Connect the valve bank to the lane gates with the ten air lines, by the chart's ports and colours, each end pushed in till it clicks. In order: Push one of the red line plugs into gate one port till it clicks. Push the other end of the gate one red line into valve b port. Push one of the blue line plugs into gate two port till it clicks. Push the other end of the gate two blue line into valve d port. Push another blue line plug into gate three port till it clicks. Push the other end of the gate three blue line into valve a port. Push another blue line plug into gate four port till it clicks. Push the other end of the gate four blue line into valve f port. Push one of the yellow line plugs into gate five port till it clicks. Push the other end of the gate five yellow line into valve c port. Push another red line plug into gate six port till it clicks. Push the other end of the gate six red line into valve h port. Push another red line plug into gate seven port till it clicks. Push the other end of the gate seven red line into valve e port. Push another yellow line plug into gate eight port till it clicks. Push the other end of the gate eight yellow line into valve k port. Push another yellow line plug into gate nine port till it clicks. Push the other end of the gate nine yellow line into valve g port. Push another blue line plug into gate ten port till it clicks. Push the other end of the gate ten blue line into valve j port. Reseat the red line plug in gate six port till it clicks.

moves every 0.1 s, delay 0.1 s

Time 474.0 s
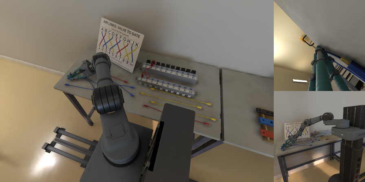C554 R372694423408539491538592504018e452626389

hold
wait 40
R500498499
R500493499
R500485500
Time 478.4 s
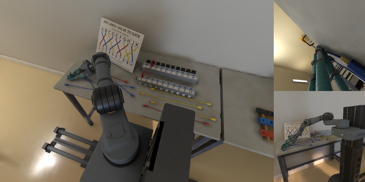C555 R372693423408539491539592504018e452623389

R500478500e502476505
R500480500
hold
R499498500
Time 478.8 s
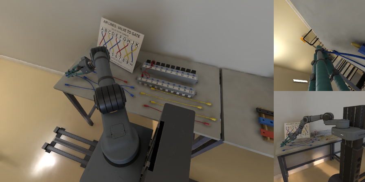C554 R372685423409539490539592504018e452615390

hold
R500500500
hold
R504493500
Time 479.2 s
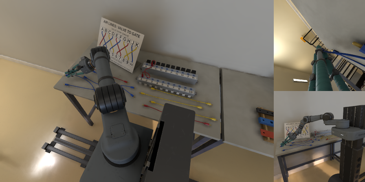C554 R372685423408539490539592504018e452616390

R514479500501500498500
R527468500501499496500
R539470499501498493500
R547478498501498490500
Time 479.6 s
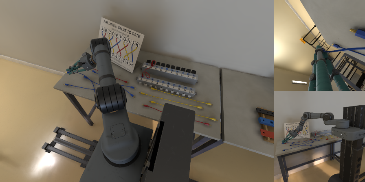C554 R383674423411545492544590505018e458598391

R550484495501499489500
R552489492501499489500
R552492488501498488500
R553495486501498488500
